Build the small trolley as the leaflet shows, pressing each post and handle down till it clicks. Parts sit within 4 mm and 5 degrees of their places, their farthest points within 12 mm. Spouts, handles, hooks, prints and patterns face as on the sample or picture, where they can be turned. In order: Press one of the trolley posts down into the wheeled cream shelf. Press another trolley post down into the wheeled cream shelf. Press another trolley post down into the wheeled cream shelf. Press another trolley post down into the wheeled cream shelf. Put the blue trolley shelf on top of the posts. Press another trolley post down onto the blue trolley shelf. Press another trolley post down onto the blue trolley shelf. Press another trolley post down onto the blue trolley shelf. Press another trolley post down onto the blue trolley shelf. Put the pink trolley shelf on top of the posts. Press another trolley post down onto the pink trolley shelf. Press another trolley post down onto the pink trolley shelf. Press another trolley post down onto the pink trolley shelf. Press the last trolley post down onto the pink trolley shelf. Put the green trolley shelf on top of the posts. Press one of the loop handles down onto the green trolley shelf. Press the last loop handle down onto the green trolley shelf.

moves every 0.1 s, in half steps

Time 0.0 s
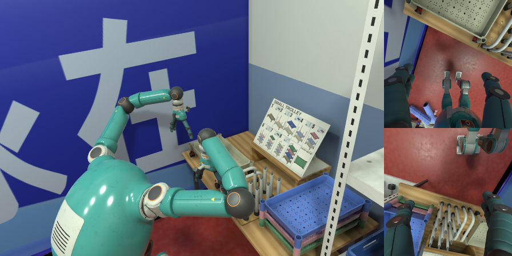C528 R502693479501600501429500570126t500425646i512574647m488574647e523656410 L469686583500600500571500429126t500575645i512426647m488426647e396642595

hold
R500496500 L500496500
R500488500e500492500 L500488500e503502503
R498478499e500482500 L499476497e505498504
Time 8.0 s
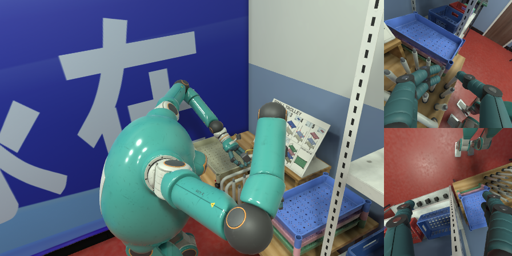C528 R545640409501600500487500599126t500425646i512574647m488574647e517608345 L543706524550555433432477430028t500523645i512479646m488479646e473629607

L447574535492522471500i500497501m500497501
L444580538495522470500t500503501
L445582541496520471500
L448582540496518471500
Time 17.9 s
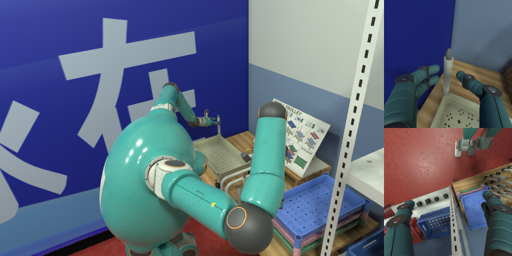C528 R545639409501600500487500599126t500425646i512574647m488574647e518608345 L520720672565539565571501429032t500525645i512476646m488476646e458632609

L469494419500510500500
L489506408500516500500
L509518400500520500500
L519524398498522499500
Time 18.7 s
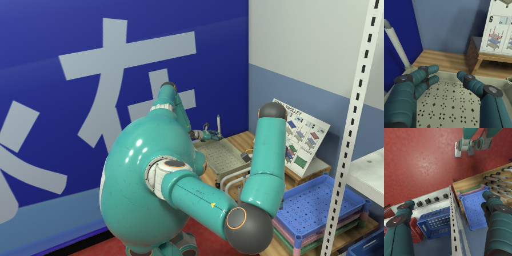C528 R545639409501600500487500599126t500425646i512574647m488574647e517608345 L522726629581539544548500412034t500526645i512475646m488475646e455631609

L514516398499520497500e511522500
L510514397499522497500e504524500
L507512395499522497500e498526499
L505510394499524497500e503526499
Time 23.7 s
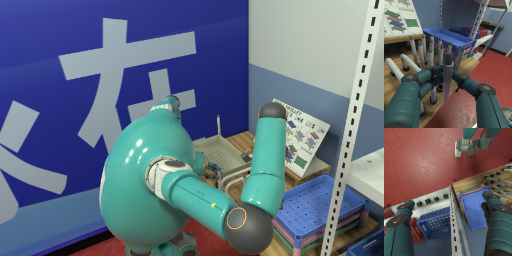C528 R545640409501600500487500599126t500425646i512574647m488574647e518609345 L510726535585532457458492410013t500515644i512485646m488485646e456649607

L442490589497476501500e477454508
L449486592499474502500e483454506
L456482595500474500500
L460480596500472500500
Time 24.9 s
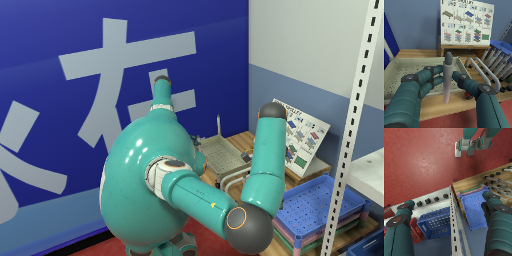C528 R545640409501600500487500599126t500425646i512574647m488574647e517608345 L488711599592535518521494402013t500515644i512485646m488485646e449620608

L478476601504464501500
L478478601504466501500
L478480601504466501500
L476484600504466501500
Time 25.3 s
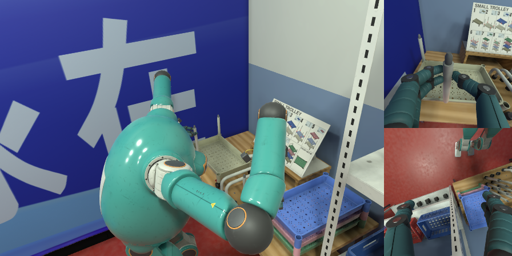C528 R545640409501600500487500599126t500425646i512574647m488574647e517608345 L483706621584535541545497411013t500515644i512485646m488485646e450613607

L474486599504464501500
L472492599502464501500
L471498596502466501500
L471510585502470501500
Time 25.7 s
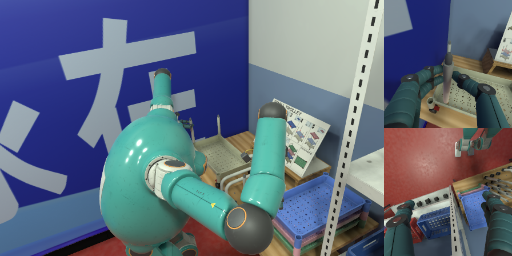C528 R545640409501600500487500599126t500425646i512574647m488574647e517608345 L477704643571535561566499425013t500515644i512485646m488485646e450611606

L475522570502474501500
L486530542502484501500
L493530517
L498518506
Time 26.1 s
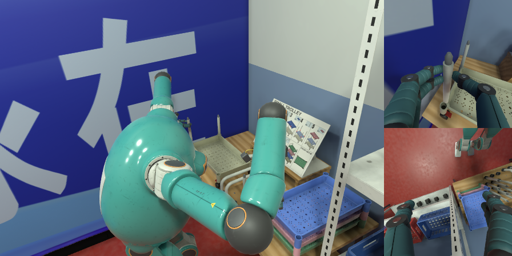C528 R545640409501600500487500599126t500425646i512574647m488574647e517608345 L473710653563534570574500433013t500515644i512485646m488485646e450616607

L500508500499498502500
hold
hold
L493506497499500504500
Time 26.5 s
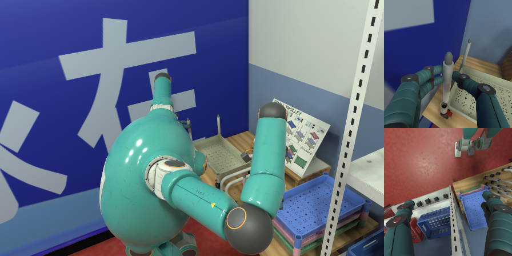C528 R545640409501600500487500599126t500425646i512574647m488574647e517608345 L473711653562535570575500434013t500515644i512485646m488485646e450617608

L487516495498500506500
L491520496
L498522499
L501522503
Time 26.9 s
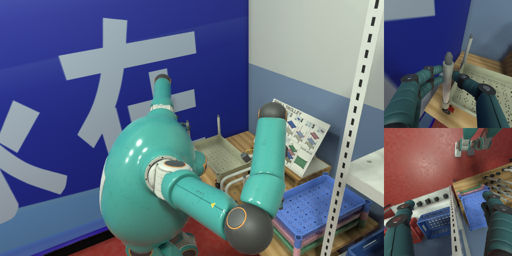C528 R545640409501600500487500599126t500425646i512574647m488574647e517608345 L472715653561537570575501434013t500515644i512485646m488485646e449619608

L504524501
L502524501
L500524500
L500516500t500492497i500508497m500508497
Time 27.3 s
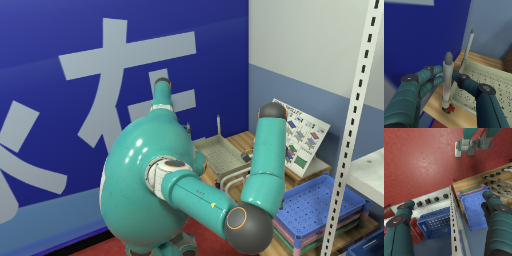C528 R545640409501600500487500599126t500425646i512574647m488574647e517608345 L472720653561537570575501434013t500515644i512485646m488485646e448624609

hold
hold
hold
L498510499499500502500t500482492i500516494m500516494e506508502
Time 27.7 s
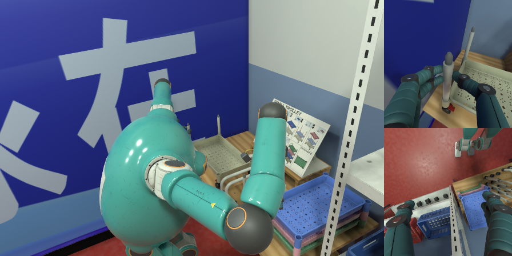C528 R545640409501600500487500599126t500425646i512574647m488574647e517608345 L472721653561537570575501434013t500515644i512485646m488485646e448625609

L498522499497500501500t500469482i500526487m500526487e506518502
L499526497496500500500t500464476i500530484m500530484
L497534492492500503500t500464476i500530484m500530484
L497536492t500464475
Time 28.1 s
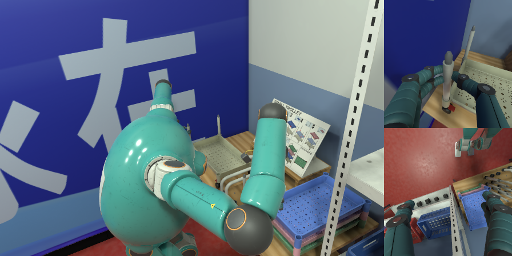C528 R545640408501600501487500599126t500425646i512574647m488574647e517608345 L472722653562537570575501434010t500514644i512486645m488486645e449627609

hold
hold
hold
L497518497496498500500t500480490i500516493m500516493
L498504499497500501500t500500501i500501500m500501500
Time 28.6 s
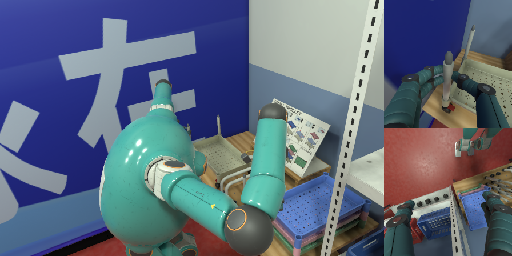C528 R545640409501600500487500599126t500425646i512574647m488574647e517608345 L472722653561537570575501434011t500514644i512486645m488486645e449627609

L499502502500500500500t500501500i500499500m500499500
L499502502500500500500t500502500i500498500m500498500
Lt500502499i500497500m500496500
L497500497t500507500i500492500m500492500
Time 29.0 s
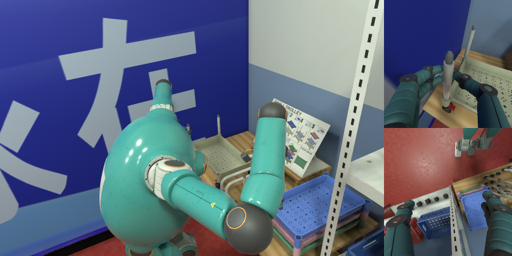C528 R545639409501600500487500599126t500425646i512574647m488574647e517608345 L472722653561537570575501434018t500518644i512483646m488483645e449626609

L484492481t500509501m500492501
L472486463500502500500i500494501
L478488440500508500500m500497501
L498496422499516502500
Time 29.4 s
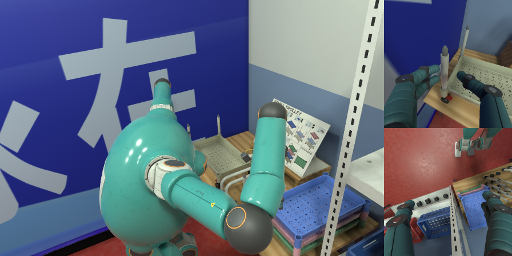C528 R545639409501600500487500599126t500425646i512574647m488574647e517608345 L468720643564537567572501431033t500526645i512476647m488476646e448625609

L528508417497526501500i500499500m500499500
L551516419497532501500
L561520416497534501500
L560520414497532501500
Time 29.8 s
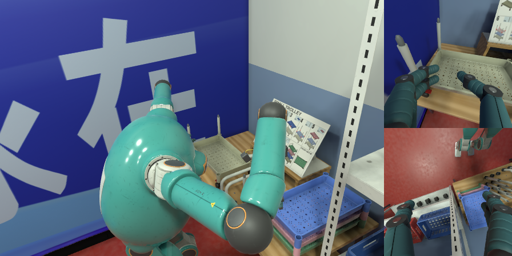C528 R545639409501600500487500599126t500425646i512574647m488574647e517608345 L478723625576539551555501417034t500526645i512475647m488475646e448627609

L556518412496532500500
L552516411496530499500
L548514409498530499500
L547514407498532499500e513524501
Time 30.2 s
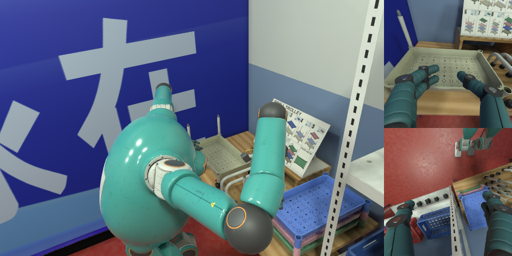C528 R545639409501600500487500599126t500425646i512574647m488574647e517608345 L490726605586540532536499407034t500526645i512475647m488475646e448632609

L545510406498532499500
L545510406499532497500
L545508406499532497500
L545508406499532497500
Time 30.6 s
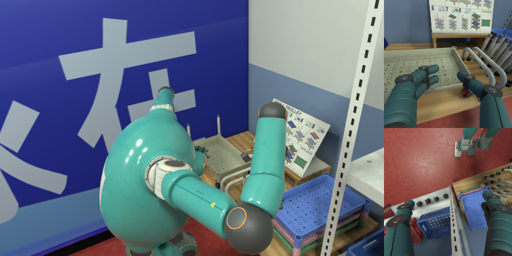C528 R545639409501600500487500599126t500425646i512574647m488574647e517608345 L499728584592539511513498401034t500526645i512475647m488475646e451637609

L544506405499532497500
L544508405499534497500
L544508405500534500500
L545506406500534500500e527526496
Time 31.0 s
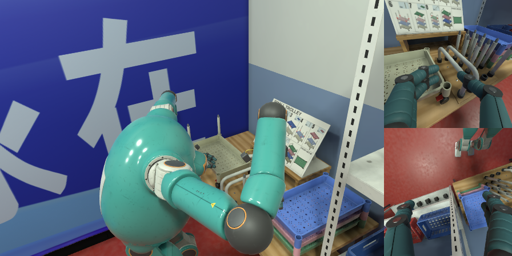C528 R545639409501600500487500599126t500425646i512574647m488574647e517608345 L509730563592538489489498401034t500526645i512475647m488475646e454643608

L545506406499534497500e532528495
L545508406499536497500
L544508405501536498500
L544506405501534498500
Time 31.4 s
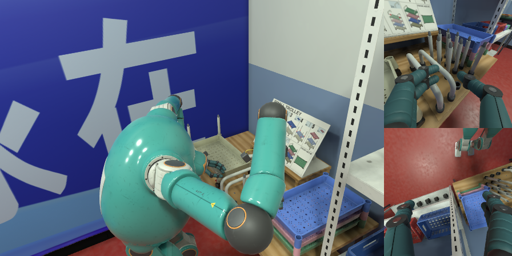C528 R545640409501600500487500599126t500425646i512574647m488574647e517608345 L518732542587536466464499407034t500526645i512475647m488475646e460650607

L545504406501534498500
L545506406501534498500e549532485
L545506406499534497500e557532481
L545508408498532499500
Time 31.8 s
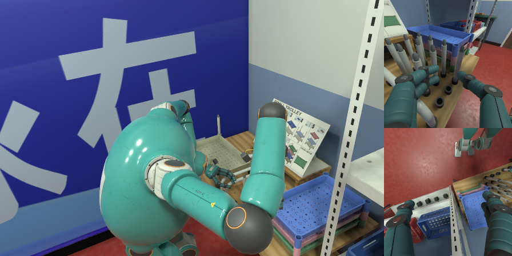C528 R545639409501600500487500599126t500425646i512574647m488574647e517608345 L528733521577534445442500418034t500526645i512475647m488475646e470657604

L540518419500526500500
L536526435500520500500
L529528458
L520526478500504500500
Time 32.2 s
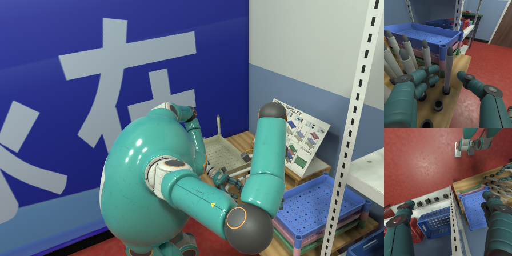C528 R545640409501600500487500599126t500425646i512574647m488574647e517608345 L535738508570534437433499426034t500526645i512475647m488475646e479665598

L508516490
L503506499
hold
hold
hold
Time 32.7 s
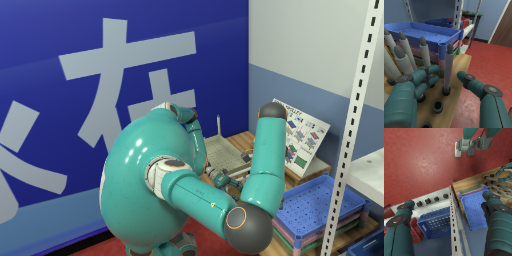C528 R545639409501600500487500599126t500425646i512574647m488574647e517608345 L536740508569534437433500426034t500526645i512475647m488475646e480667597

L511500489
L521500478502500501500
L527498474
L524500477t500497500i500504500m500504500
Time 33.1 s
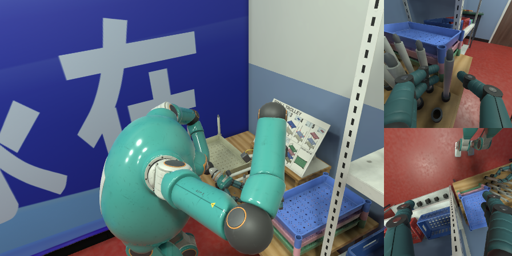C528 R545640409501600500487500599126t500425646i512574647m488574647e517608345 L540739504569535437433500426034t500526645i512475647m488475646e483669595

L515500484t500489500i500512500m500512500
L507500494t500489500
Lt500498499i500502499m500502499
Lt500494498i500505498m500505498
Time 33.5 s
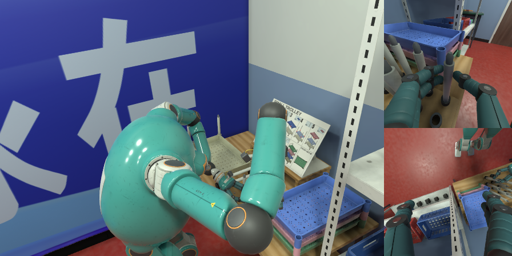C528 R545640409501600500487500599126t500425646i512574647m488574647e517608345 L541739502569535437433500426017t500518645i512484646m488484646e484670593

Lt500490496i500508497m500507497
Lt500489496i500509497m500509497
Lm500508498
hold
hold
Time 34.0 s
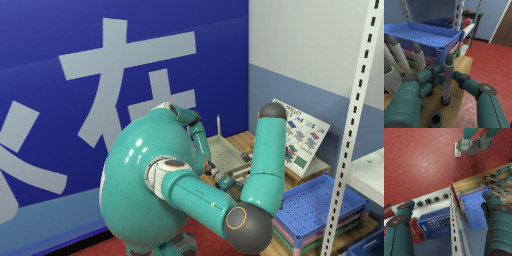C528 R545640409501600500487500599126t500425646i512574647m488574647e517608345 L541739502569535437433500426013t500516644i512486646m488486646e484670593

L500482500
L500462500
L499440504e505460519
L494428509e502448527
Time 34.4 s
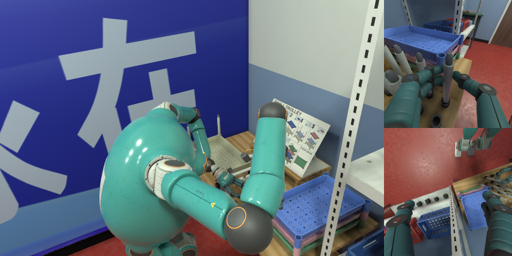C528 R545640409501600500487500599126t500425646i512574647m488574647e517608345 L541732502569535437433500426013t500516644i512486646m488486646e484665596

L488426530498498499500e484436535
L479430554497496501500
L471436573497494501500
L470444583497492501500
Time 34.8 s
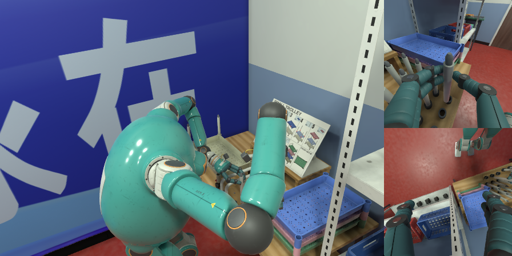C528 R545639409501600500487500599126t500425646i512574647m488574647e517608345 L537717513571535439435499424013t500516644i512486646m488486646e478650604

L478446588496490500500
L486450591497488501500
L500454592501486498500
L517460595501484496500
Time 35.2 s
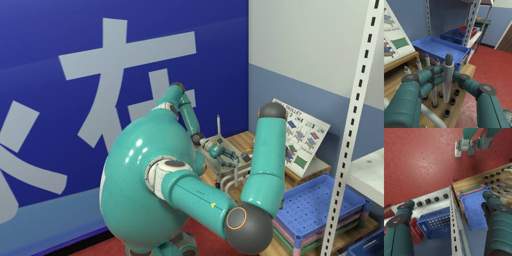C528 R545640409501600500487500599126t500425646i512574647m488574647e517608345 L534706533576534445442498419013t500516644i512486646m488486646e465630609

L538472590502482494500
L554484586505482493500
L564494583506480496500
L565500586505480498500
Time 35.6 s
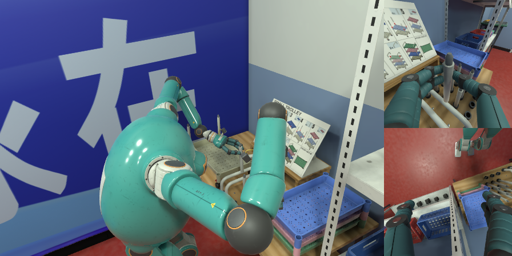C528 R545640409501600500487500599126t500425646i512574647m488574647e518608345 L545702552583533456453502412013t500516644i512486646m488486646e463623608

L560504588501480498500
L555506590500478500500
L550508593499478502500
L547510589497480503500e515504500
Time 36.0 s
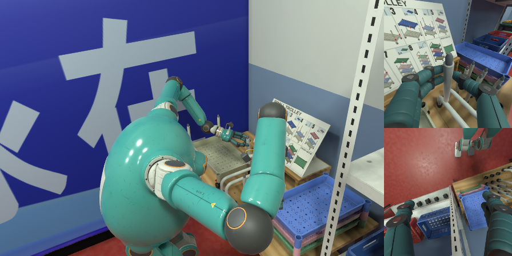C528 R545640409501600500487500599126t500425646i512574647m488574647e518608345 L557703571589533469466503406013t500516644i512486646m488486646e464624608

Re501502498 L540518580497482503500
L534524567497486501500
L521526545498490499500
L505538519
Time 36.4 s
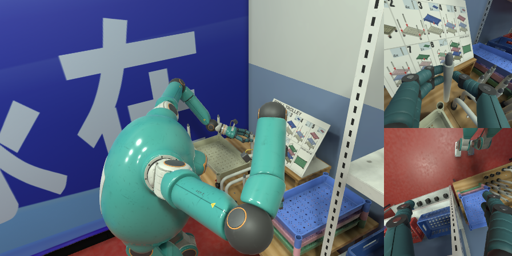C528 R545640409501600500487500599126t500425646i512574647m488574647e518609345 L564708585591534477476500403013t500516644i512486646m488486646e468628608

L502518505
hold
hold
hold
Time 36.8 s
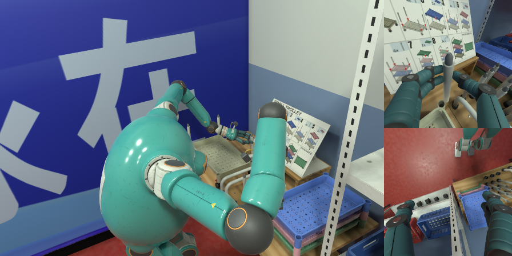C528 R545640409501600500487500599126t500425646i512574647m488574647e518609345 L565710586592533478477500403013t500516644i512486646m488486646e468630608

L499504508502500505500
L500508515504500506500
L502508518506500507500
L503510514504500506500
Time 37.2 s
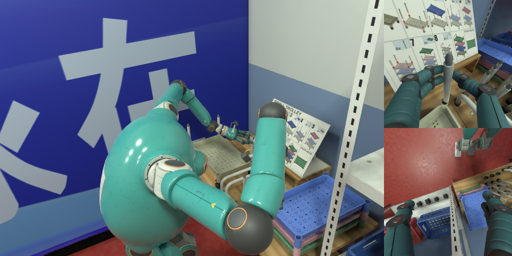C528 R545640409501600500487500599126t500425646i512574647m488574647e518609345 L565712588590538479476501403013t500516644i512486646m488486646e468629608

L503514508503500503500
L504520501
L503522499
L502522501
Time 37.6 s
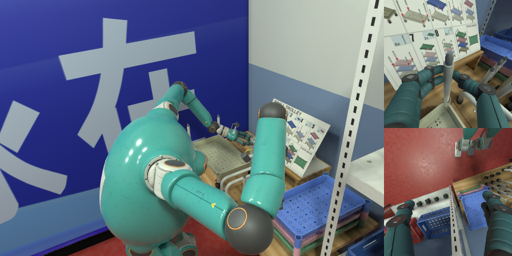C528 R545640409501600500487500599126t500425646i512574647m488574647e518609345 L565716589590539479476502403013t500516644i512486646m488486646e470632608

L502526501
L500526500
L500516500
hold
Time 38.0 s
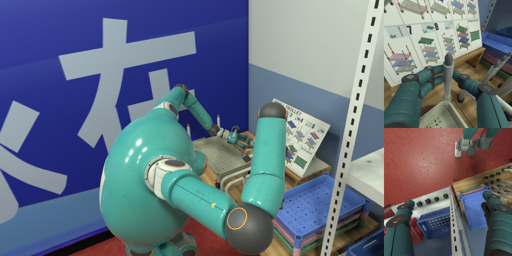C528 R545640409501600500487500599126t500425646i512574647m488574647e518609345 L565720589590539479476502403013t500516644i512486646m488486646e471636608

hold
hold
Lt500491497i500507498m500508497
L499500502t500487495i500510497m500511495
L499508502t500475487i500520491m500521490
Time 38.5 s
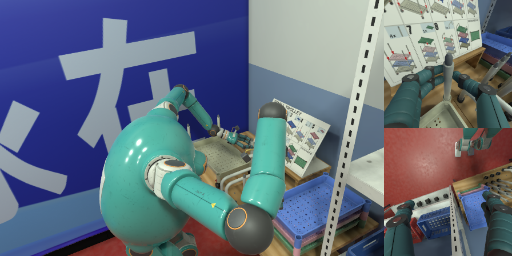C528 R545640409501600500487500599126t500425646i512574647m488574647e518609345 L565721589590539479476502403012t500515644i512486646m488486646e471636608

L497516501t500464476i500529484m500530483
L496522499499500504500i500530484
L494524498500500506500t500464476m500530483
L490532498499500508500t500465477i500530484
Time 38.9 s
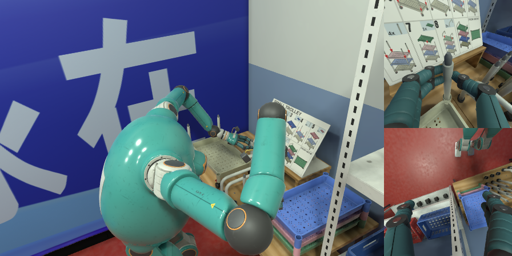C528 R545639409501600500487500599126t500425646i512574647m488574647e518609345 L566722589590539479477502403010t500514643i512486646m488487645e472637607

L488538497499500508500
L488538497t500465476m500529484
hold
hold
hold
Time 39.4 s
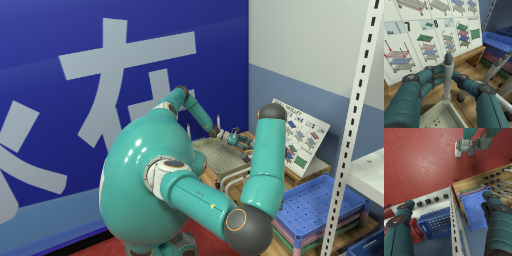C528 R545640409501600500487500599126t500425646i512574647m488574647e518609345 L566722589590539479477502403010t500514643i512487645m488487645e472638607

L493518502500500504500t500472484i500523489m500523490
L499504504499500502500t500490496i500508497m500508497
L500502504500500500500t500501500i500499500m500499500
L499502502t500501500i500498500m500498500
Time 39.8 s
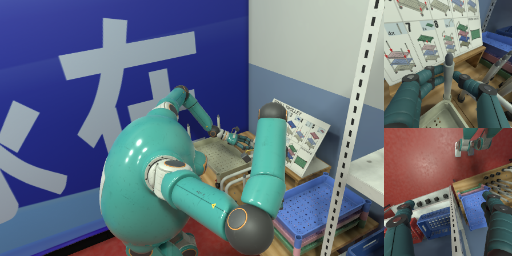C528 R545640409501600500487500599126t500425646i512574647m488574647e518609345 L565722589590539479476503403014t500517644i512485646m488486645e471637607

Lt500502499i500497500m500497500
L496500500t500502499i500496500m500496500
L479494505t500508501i500492501m500492501
L458488507t500509502i500492501m500492501
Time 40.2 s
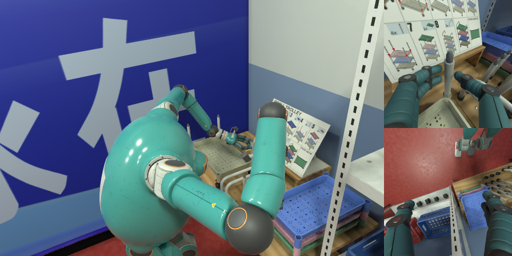C528 R545639409501600500487500599126t500425646i512574647m488574647e518609345 L562721590590539479477502403025t500522644i512480646m488480646e470636608

L442492494500506500500t500506502
L437500473498516499500
L453518445496524499500m500498500
L471530422497530497500i500499500e516524498
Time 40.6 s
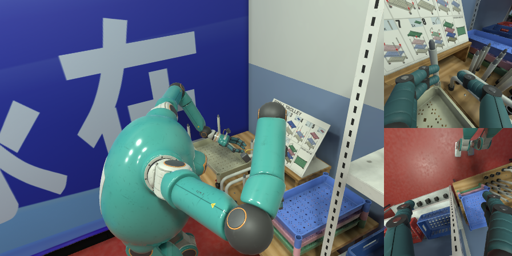C528 R545639409501600500487500599126t500425646i512574647m488574647e518609345 L551723582587538468464501407034t500526646i512476647m488476646e466633608

L479534410497534497500
L478530410497536497500
L470528411499536497500
L469526410498534499500
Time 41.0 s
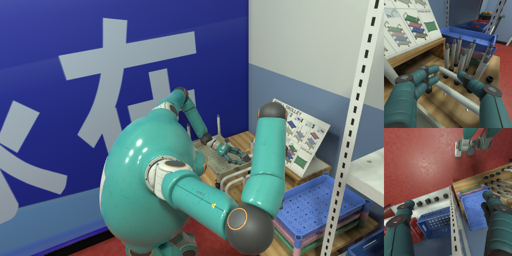C528 R545639409501600500487500599126t500425646i512574647m488574647e518609345 L545729562576536446442501419034t500526646i512475647m488475646e470640607

L469522410498534499500
L469524415498534499500
L480530425498528499500
L493536441498520499500
